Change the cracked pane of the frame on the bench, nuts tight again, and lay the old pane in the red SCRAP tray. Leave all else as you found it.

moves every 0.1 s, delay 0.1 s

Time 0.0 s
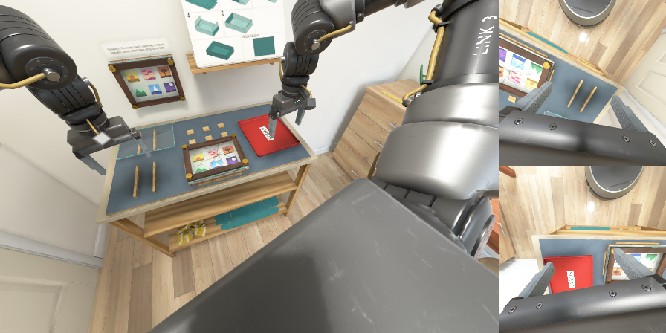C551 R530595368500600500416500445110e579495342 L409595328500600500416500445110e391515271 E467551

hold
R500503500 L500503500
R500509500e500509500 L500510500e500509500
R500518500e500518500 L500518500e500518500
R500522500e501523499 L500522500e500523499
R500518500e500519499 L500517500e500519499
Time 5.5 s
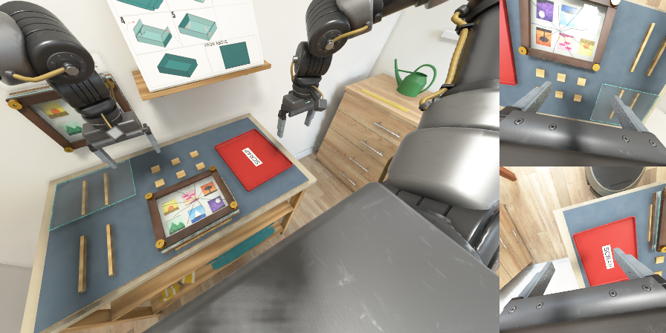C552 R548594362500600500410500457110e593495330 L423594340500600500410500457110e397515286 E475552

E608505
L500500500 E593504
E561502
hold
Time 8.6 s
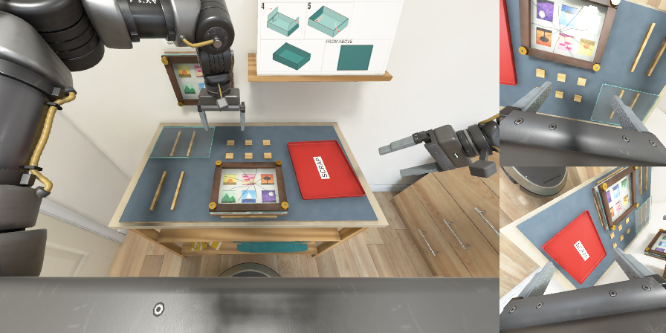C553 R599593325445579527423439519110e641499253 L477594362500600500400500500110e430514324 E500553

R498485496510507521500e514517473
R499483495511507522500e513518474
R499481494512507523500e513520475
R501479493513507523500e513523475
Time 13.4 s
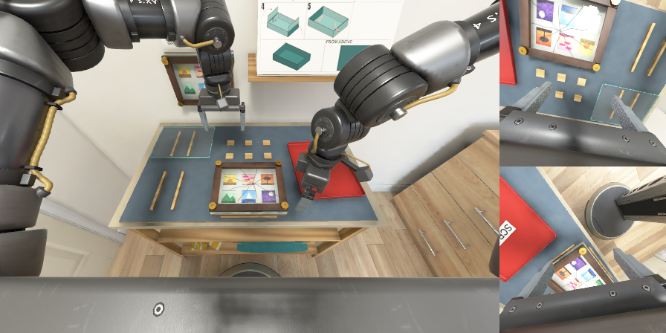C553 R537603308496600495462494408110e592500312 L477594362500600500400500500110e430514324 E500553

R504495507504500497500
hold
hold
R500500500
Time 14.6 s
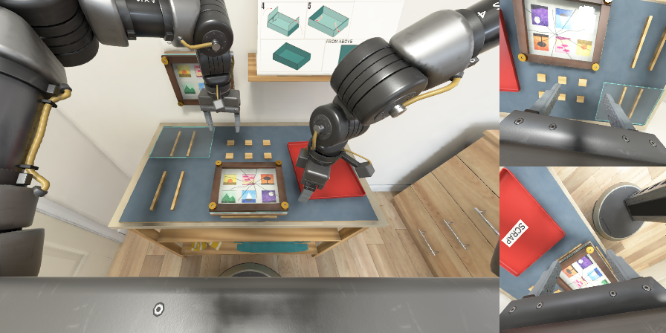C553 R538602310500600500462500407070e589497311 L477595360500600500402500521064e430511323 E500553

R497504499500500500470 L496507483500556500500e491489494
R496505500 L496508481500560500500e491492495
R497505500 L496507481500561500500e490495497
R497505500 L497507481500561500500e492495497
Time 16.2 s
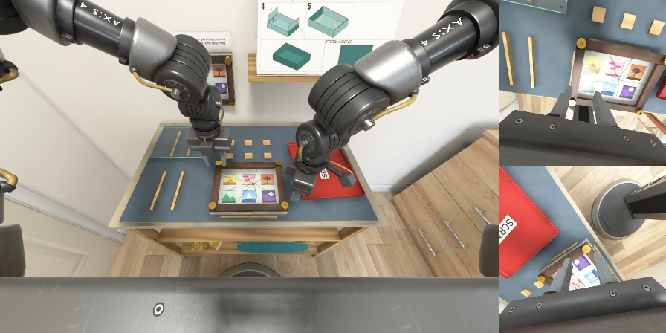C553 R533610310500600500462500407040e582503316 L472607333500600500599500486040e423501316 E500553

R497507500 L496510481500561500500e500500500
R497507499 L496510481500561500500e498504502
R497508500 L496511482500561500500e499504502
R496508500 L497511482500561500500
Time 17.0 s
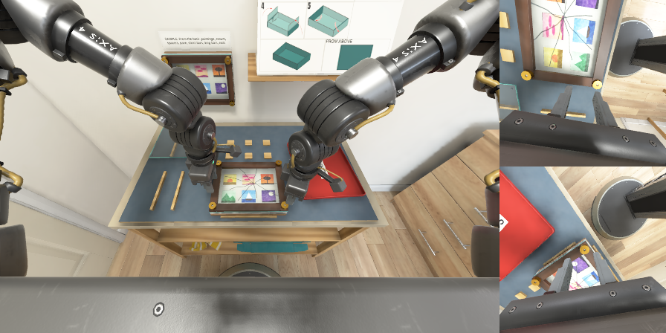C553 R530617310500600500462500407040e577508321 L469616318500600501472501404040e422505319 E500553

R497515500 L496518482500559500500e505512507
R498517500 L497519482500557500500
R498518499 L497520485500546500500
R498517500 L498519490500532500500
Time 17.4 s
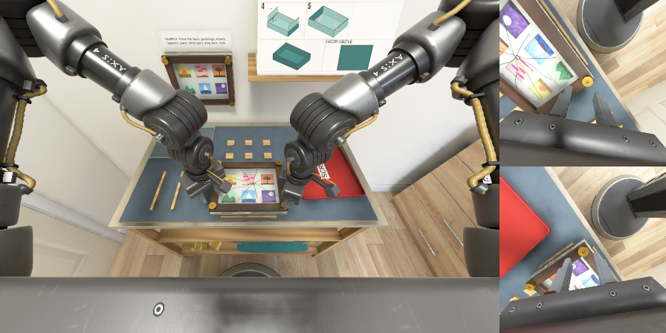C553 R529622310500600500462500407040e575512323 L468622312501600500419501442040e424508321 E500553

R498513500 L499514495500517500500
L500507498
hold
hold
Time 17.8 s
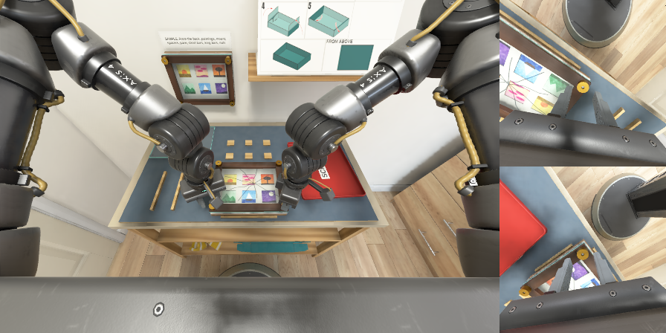C553 R528626310500600500462500407040e573517325 L467627310501600500408501461040e425514323 E500553

hold
R500503500 L500503500500500501500
R500508500 L501507499
R500514500 L501512498e503516507
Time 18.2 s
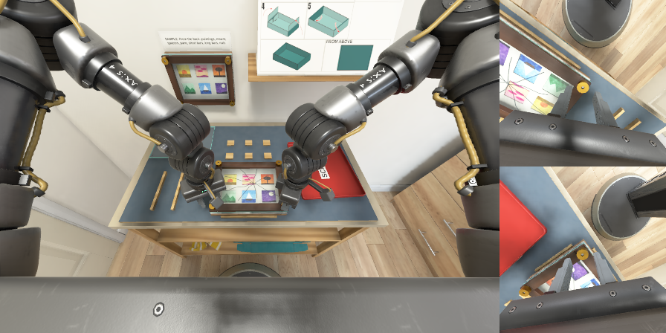C553 R529627310500600500462500407040e573518325 L467628310500600500408500461040e426515324 E500553

R500517500 L501516499e497524509
R500516501 L500516500e497524508
R500514500 L500514500499500500500
R500508500 L500507499
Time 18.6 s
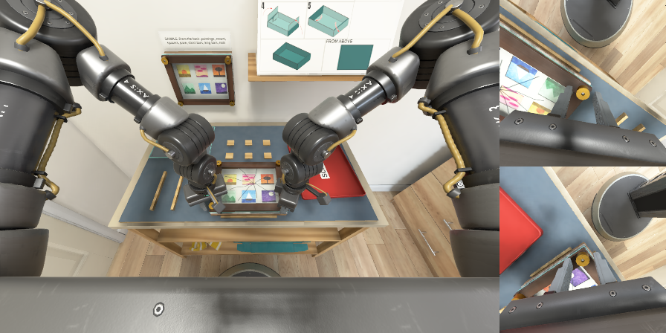C553 R529633310500600500462500407040e572524327 L468633309500600500408500461040e426523327 E500553

L500503499
hold
R500499500500500499460 L500500500500500500460
hold
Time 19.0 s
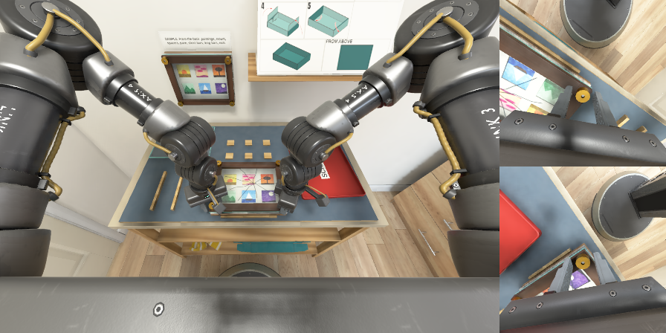C553 R528634310500600500462500407040e572525328 L467634309500600499408499461040e425524327 E500553

hold
hold
hold
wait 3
R500500500500478501500e499497499 L500500500500479500500
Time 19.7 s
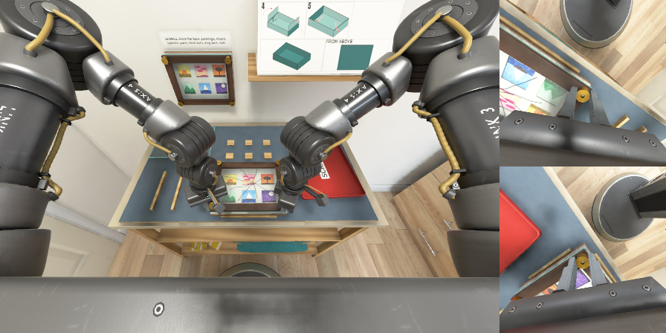C553 R529634310501600500462500407022e571525328 L468634309500600499408499461022e425524327 E500553

R500500500500456501500 L500500500500457500500
R500500500500441500500 L500500500500442500500
R500500500500440500500 L501500500500441500500e500499500
R500500500500440500500 L501500500500442500500
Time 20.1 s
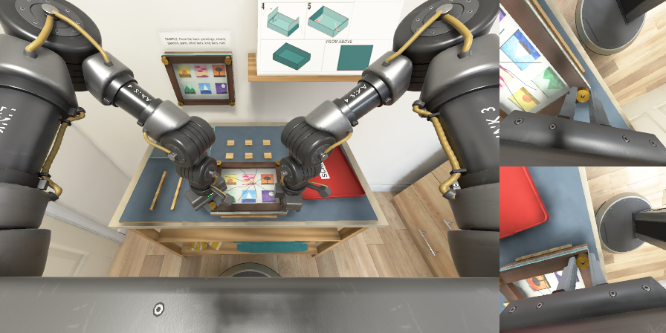C553 R529634310501600500516500401022e571524328 L467634309500600499441499419022e425524327 E500553

R500500500500440500500e500498500 L501500500500442500500
R500500500500440500500 L501500500500441500500
R500500500500440500500 L501500500500441500500e501499500
R500500500500441500500 L501499500500441500500
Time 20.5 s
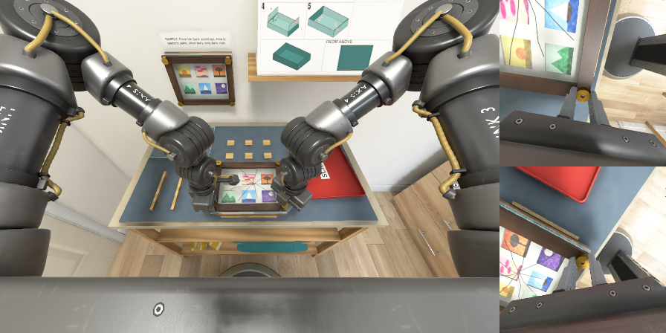C553 R529634310500600500582500442022e571524328 L468634309501600499514499401022e424524327 E500553

R500500500500440500500e501498500 L501499500500441500500
R500500500500440500500 L501500500500441500500
R500500500500440500500 L501500500500442500500e502498500
R500500500500441500500 L501500500500442500500
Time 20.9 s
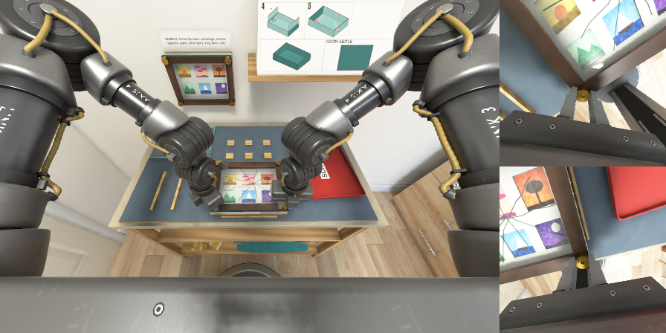C553 R529634310500600501600500507022e571524327 L468634309501600500573499432022e425524327 E500553

R500500500500440500500e501498500 L501499500500442500500
R500500500500440500500 L501499501500441500500
R500500500500440500500 L500499501500441500500
R500500500500440500500e501499500 L500499501500441500500e502498500
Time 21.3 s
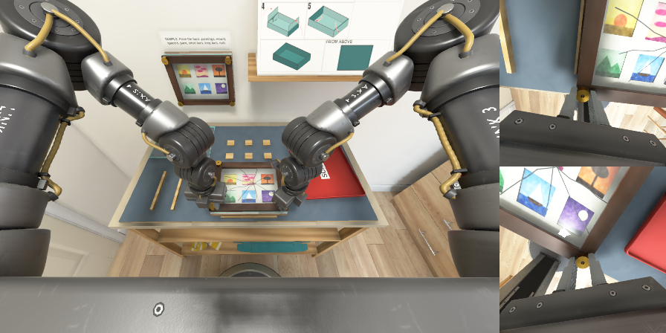C553 R529634310500600501565500576022e571524327 L468634309501600501600499501022e425524327 E500553

R500500500500440500500 L500500501500441500500
R500500500500440500500 L500500501500441500500
R500500500500440500500e500498499 L500499500500441500500e501498500
R500500500500440500500 L500499500500441500500
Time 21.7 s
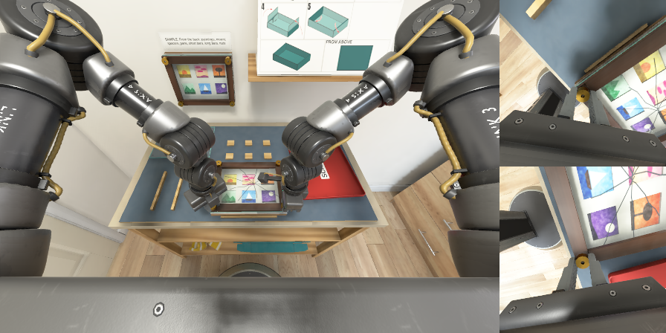C553 R528634310500600500493500600022e571524328 L468634310500600501571499571022e425524327 E500553

R500500500500440500500 L500499500500442500500
R500500500500440500500e499499500 L500499500500441500500e500498500
R500500500500440500500 L500499500500441500500
R500500500500440500500 L500499500500441500500e502497499
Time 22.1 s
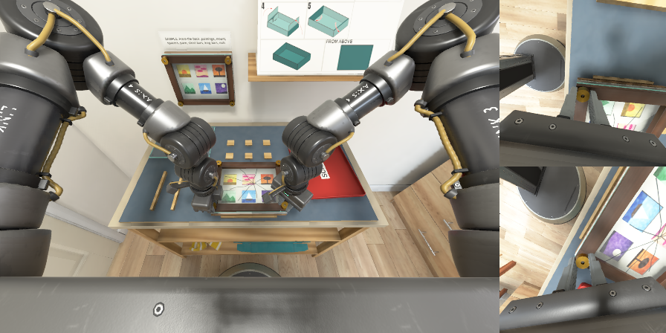C553 R528634310500600500424500565022e571524327 L468634309500600501502499600022e426523327 E500553

R500500500500444500500 L500499500500445500500
R500500500500462500500 L500499500500463500500
hold
R500500500500496500500
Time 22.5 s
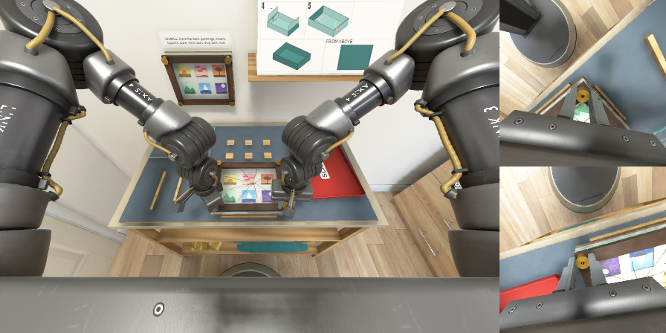C553 R528634310500600500400500501022e571523327 L468634309499600500438499578022e426523327 E500553

hold
hold
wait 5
R500500500500500500510 L500499500500500500510
hold
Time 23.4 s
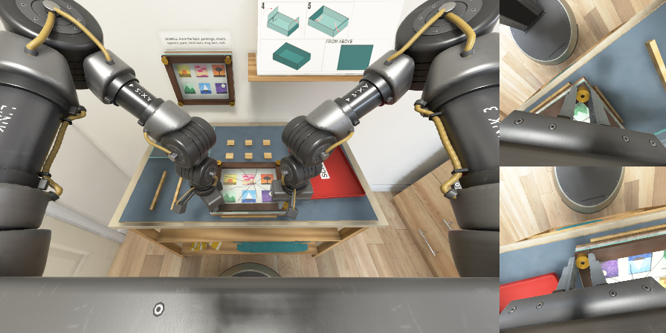C553 R528634310500600500400500497022e571524327 L468634309499600500435499576022e426523327 E500553

hold
hold
R500500500500513500500 L500500500500512500500
R500500500500535500500e498498500 L500500500500534500500e500499500
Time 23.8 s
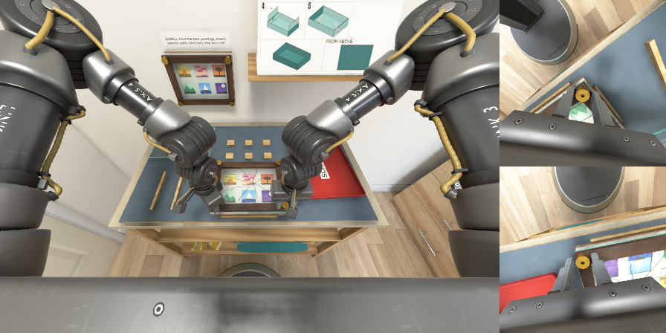C553 R528634310500600500400500497032e571524327 L468634309499600500435499576032e426523327 E500553

R500499500500554500500 L500500500500554500500
R500499500500562500500 L500499500500563500500
R500500500500564500500e501501500 L500500499500564500500e499500500
R500500500500564500500 L500500500500563500500
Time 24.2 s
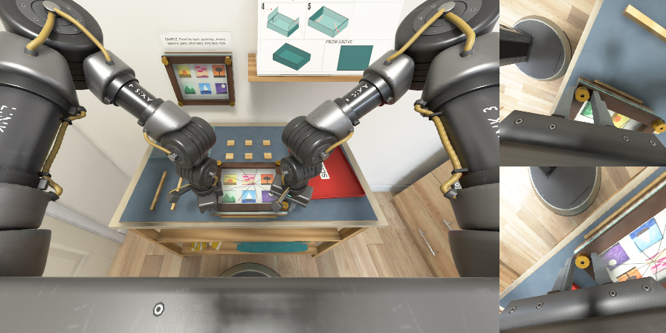C553 R528634310500600500415500553032e571524327 L468634310500600501488499599032e426523327 E500553

R500500500500564500500 L500500500500564500500e501499499
R500500499500564500500 L500500500500564500500
R500500499500564500500e499499500 L500500500500564500500
R500500500500564500500 L500500500500563500500
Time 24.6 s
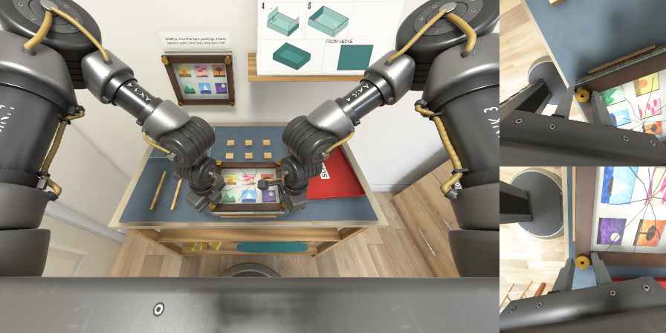C553 R528634310500600500483500598032e572524327 L468634309500600501566500575032e426523327 E500553

R500500500500564500500 L500500500500564500500e499499500
R500500500500563500500 L500500499500564500500
R500500500500563500500e499499500 L500499500500564500500
R500499500500564500500 L500499500500564500500
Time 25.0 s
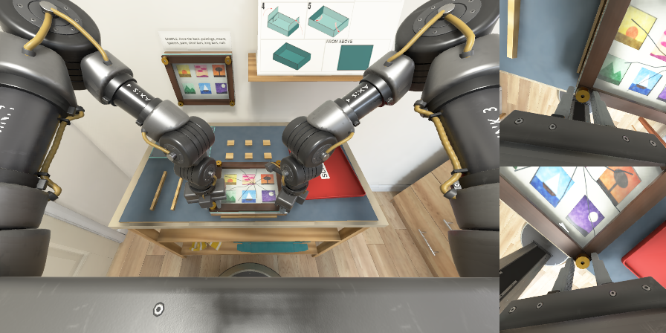C553 R529634310500600500561500579032e572524327 L468634309500600500600500502032e425523327 E500553

R500500500500564500500 L500500500500564500500e499499500
R500500500500564500500 L499501499500564500500
R500500500500564500500e498499500 L500500500500563500500
R500499500500564500500 L500500500500564500500
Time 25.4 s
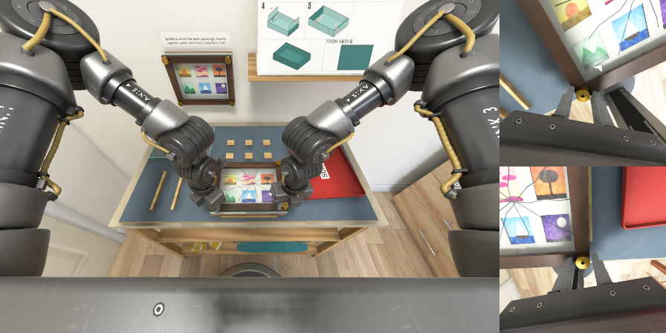C553 R529634310500600501600500497032e571524327 L467634309500600500560500420032e425524327 E500553

R500499500500563500500 L500500500500564500500e501498500
R500500499500563500500 L499500500500564500500
R500500500500564500500e499499500 L500499500500564500500
R500500500500564500500 L500500500500563500500
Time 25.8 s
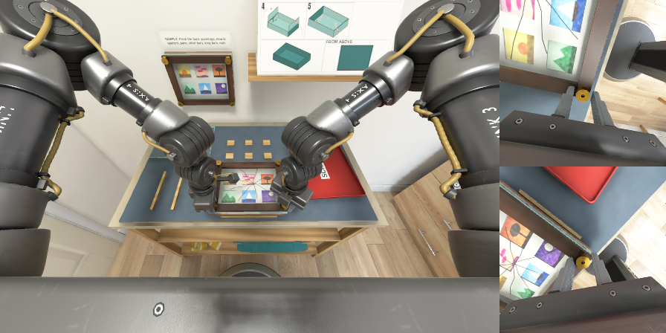C553 R529634310500600501564500424032e571524328 L467634310500600500481500402032e425524327 E500553

R500500500500564500500e498498500 L500500499500563500500e501499500
R500500499500563500500 L499500500500563500500
R500500500500564500500 L500499500500564500500
R500500500500564500500e501500500 L500500500500564500500e501500500
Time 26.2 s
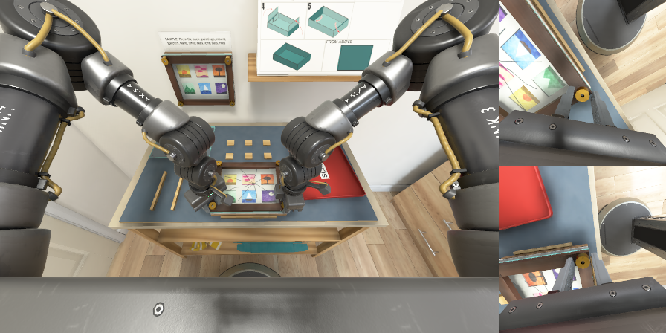C553 R528634310500600501497501400032e571524327 L467634309500600500420500440032e425524327 E500553

R500500500500552500500 L500500500500551500500
R500500500500529500500 L500500500500529500500
R500500499
hold
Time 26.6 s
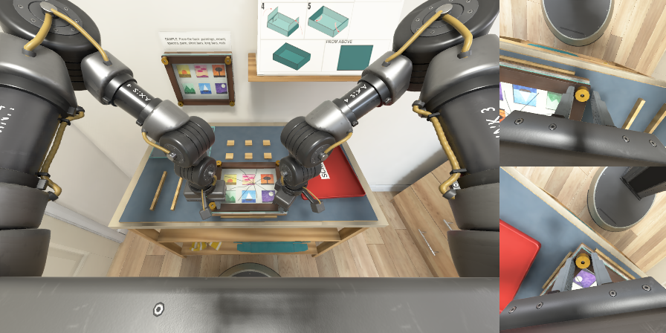C553 R528634310501600500436501424032e571524328 L467634309500600500400500501032e425524327 E500553

R500500500500499500468 L500500500500500501468
hold
hold
hold
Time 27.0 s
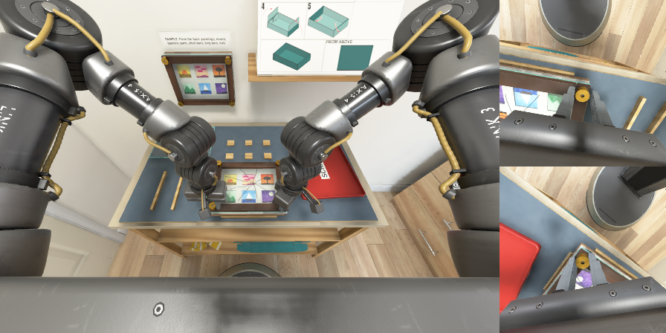C553 R528634310501600500435500424022e571524328 L467634309499600500400499503023e426524327 E500553

hold
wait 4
R500500500500477500500 L499500500500476500500
R500500500500454500500e500498499 L499500500500453500500e498499500
R500500500500438500500 L499500500500438500500
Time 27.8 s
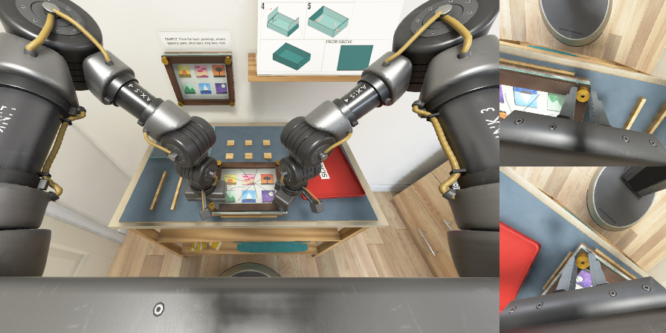C553 R528634310501600500449500414022e571524328 L467634309499600500401499486022e425524327 E500553

R500500500500436500500 L500500500500436500500
R500500500500436500500e500499500 L500500500500436500500e499499500
R500500500500437500500 L500500500500436500500
R500500500500436500500 L500500500500436500500
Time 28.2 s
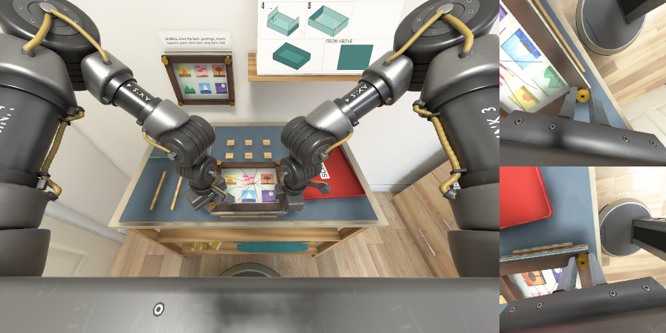C553 R528634310500600501529500404022e571524327 L467634309500600499443499418022e425523327 E500553

R500500500500436500500e501499500 L500500500500436500500e499500500
R500500500500436500500 L500500500500437500500
R500500500500436500500 L500500500500436500500
R500500500500436500500e500499500 L500500500500436500500e500499499
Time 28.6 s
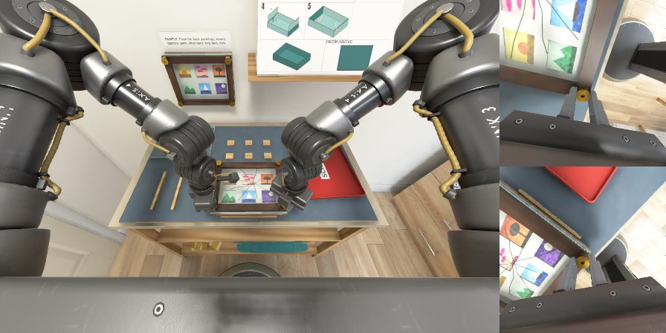C553 R528634310500600501585500448022e571524328 L467634309500600499513499401022e424524327 E500553

R500500500500436500500 L500500500500436500500
R500500500500436500500 L500500500500436500500
R500500500500437500500 L500500500500436500500e501499500
R500500500500436500500 L500500500500436500500
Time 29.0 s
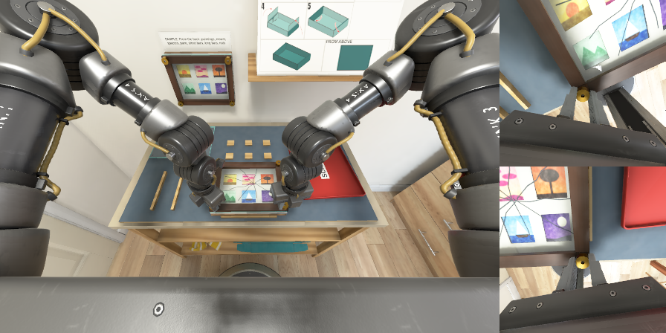C553 R528634310500600500592500539022e572524328 L467634309501600500588499452022e424524327 E500553

R500500500500436500500e498498499 L500500500500436500500
R500500500500436500500 L500500500500436500500
R500500500500436500500 L500500500500436500500e502498500
R500500500500437500500 L500500500500437500500
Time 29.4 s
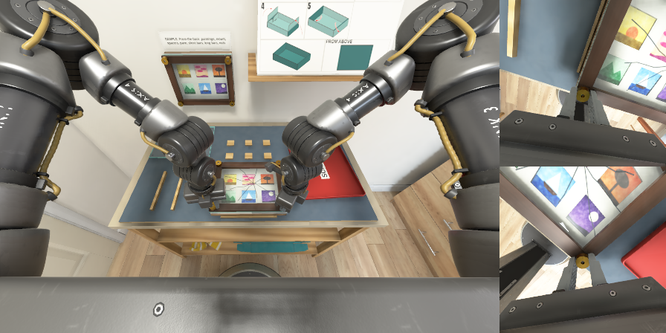C553 R529634310500600500533500594022e572524327 L468634309501600500594499534022e425523327 E500553

R500500500500436500500e498499500 L499500500500436500500
R500500500500436500500 L499500500500436500500
R500500500500436500500 L499500500500436500500e501498500
R500500500500436500500 L499500500500436500500
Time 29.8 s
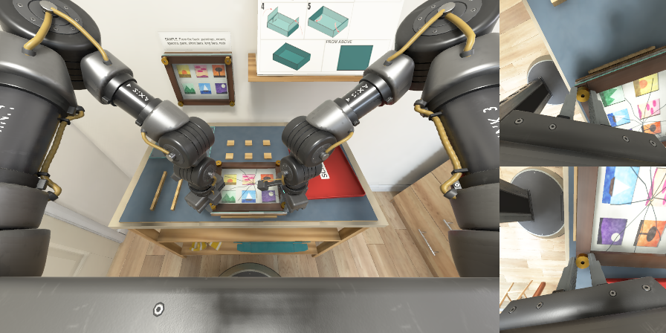C553 R528634310500600500461500592022e571524327 L467634309500600501547499588022e425523327 E500553

R500500500500436500500e500498500 L499500500500436500500
R500500500500436500500 L499500500500436500500
R500500500500440500500 L499500500500440500500e500498500
R500500500500459500500 L499500500500459500500
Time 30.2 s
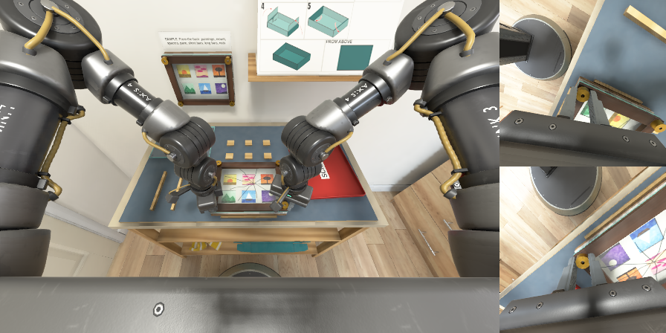C553 R528634310500600500403500523022e571523327 L467634309500600501457499590022e426523327 E500553

hold
R500500499500496500500 L499500500500496500500
hold
hold
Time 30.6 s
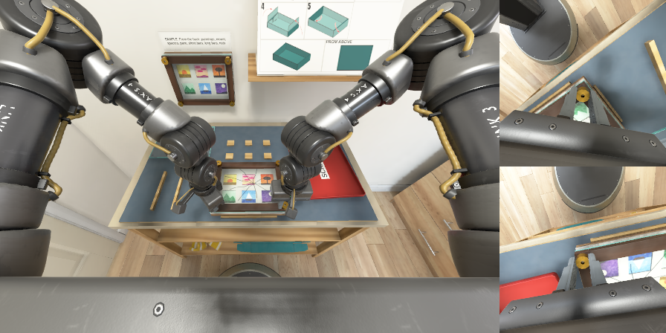C553 R528634310500600500400500498022e571524327 L467634309499600501435499576022e426523327 E500553

R500500499500500500510 L499500500500500500510
hold
hold
hold
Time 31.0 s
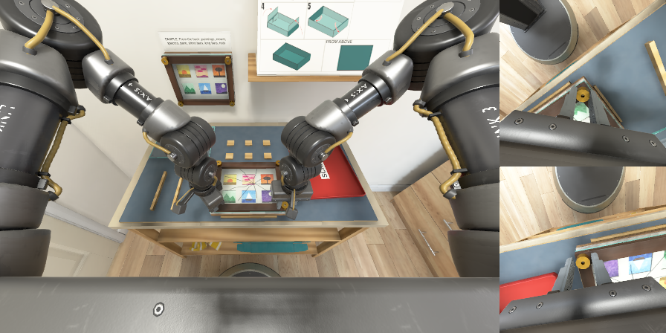C553 R528634310500600500400500497032e571524327 L467634309499600501435499576032e426523327 E500553

hold
hold
R500499500500513500500 L501500500500513500500
R500499500500535500500e500498499 L501500500500535500500
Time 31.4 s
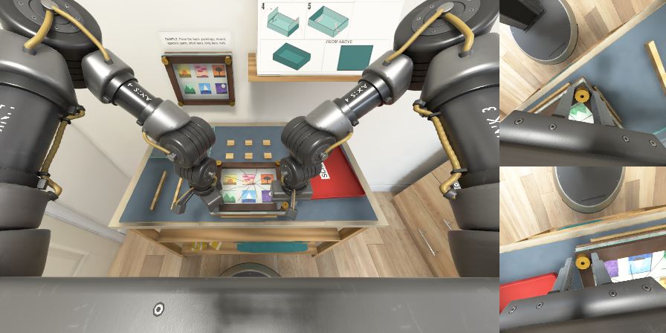C553 R528634310500600500400500498032e571524327 L467634309499600501435499576032e426523327 E500553

R500500500500554500500 L500500500500554500500e500499500
R500500500500562500500 L500499500500563500500
R500500500500564500500 L500499500500564500500
R500500500500564500500e501500500 L500500500500564500500e499501499
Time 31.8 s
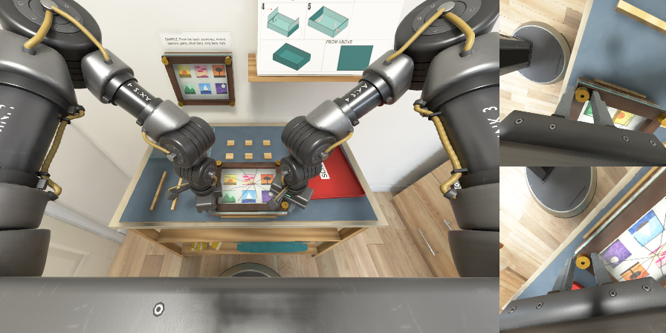C553 R529634310500600499428500569032e571524327 L467634310500600501509499600032e426523327 E500553

R500500500500564500500 L500500500500564500500
R500500500500563500500 L500500500500563500500
R500500500500564500500e500500500 L500500499500564500500e499500500
R500500500500564500500 L500500500500564500500
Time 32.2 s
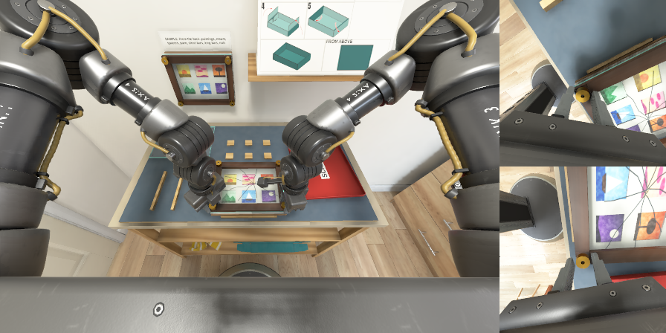C553 R529634310500600499504501600032e572524327 L467634309501600500580499560032e425523327 E500553

R500499500500564500500 L500500500500564500500
R500500500500563500500e499500500 L500500500500563500500e500500500
R500500500500563500500 L500500499500563500500
R500500500500563499500 L500500500500563500500
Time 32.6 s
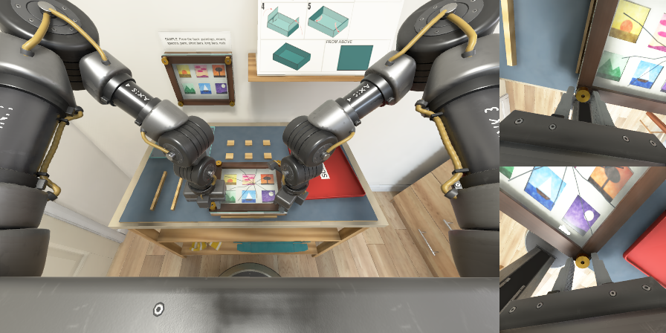C553 R528634310499600500576501565032e571524327 L467634309501600500598499482032e425523327 E500553

R500500499500564499500e498500500 L500500500500564500500
R500500500500563500500 L500500500500564500500
R500500500500563500500e498498499 L500499500500564500500e501498499
R500499500500564500500 L500499499500564500500
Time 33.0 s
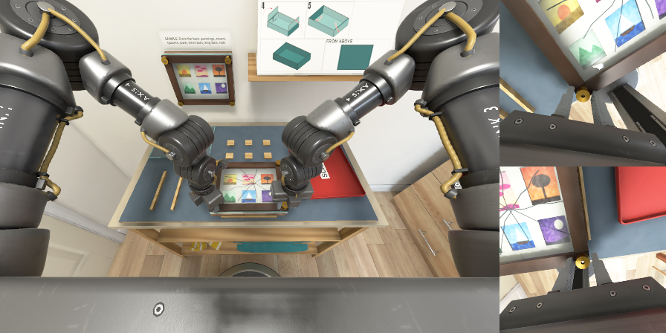C553 R529634310500600500600500497032e571523327 L467633309500600500560499420032e424523327 E500553

R500500500500564500500 L500500500500563500500
R500500500500564500500 L500501499500564500500e501500501
R500500500500564500500 L500500500500563500500
R500500500500564500500e498498500 L500500500500564500500
